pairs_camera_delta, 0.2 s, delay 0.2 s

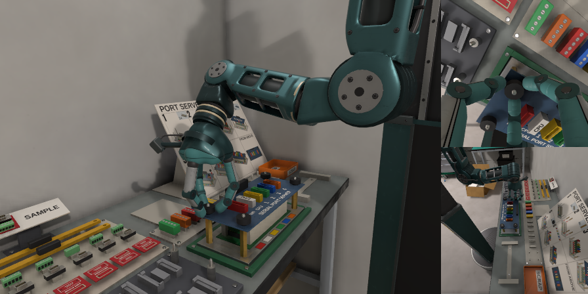R -23 112 548, 3 97 23, 56 -20 80, 26, tips 0 -22 153, 19 11 152, -18 10 152. Base. Camera 320, -3 -98 -22

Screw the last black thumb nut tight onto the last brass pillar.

position x=+0 y=+0 z=+0 rotation rx=+0.0 ry=+13.3 rz=+3.1 grip=-20 thumb thumb_x=+0 thumb_y=+9 thumb_z=-4 index index_x=-10 index_y=-6 index_z=-4 middle middle_x=+11 middle_y=-6 middle_z=-5 | base forward=+0 left=+0 turn_left=+0.0
